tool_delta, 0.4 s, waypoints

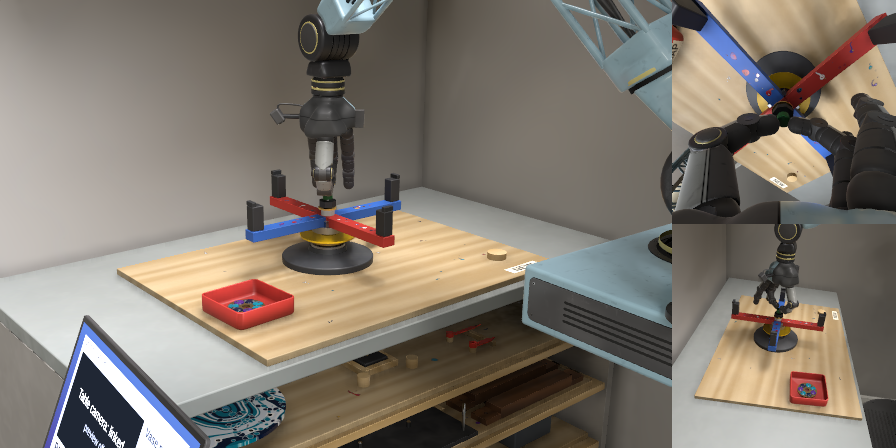R -15 416 1558, -1 100 0, 11 0 99, 10, tips 0 -18 159, 30 96 176, 0 15 160, -30 96 176. Camera 559, 0 29 96, 100 0 0

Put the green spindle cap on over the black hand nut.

R500501508500500500490t500521486i500499500m500468477r500499500
